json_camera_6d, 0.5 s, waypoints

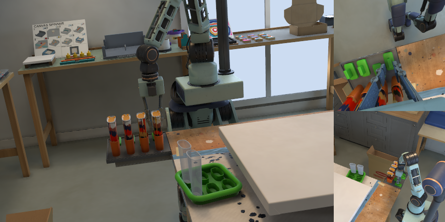R -46 47 1600, 9 94 33, 99 -12 7, 26. Base. Camera 632, -10 -94 -33
{"arm": {"position": [-0.046, 0.047, 1.600], "rotation": [-0.107, -0.323, 0.940, 0.990, -0.124, 0.070], "gripper": 0.026}, "base": [0.000, 0.000, 0.000]}

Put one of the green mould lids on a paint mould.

{"arm": {"position": [-0.042, 0.074, 1.610], "rotation": [-0.098, -0.324, 0.941, 0.991, -0.121, 0.062], "gripper": 0.026}, "base": [0.000, 0.000, 0.000]}
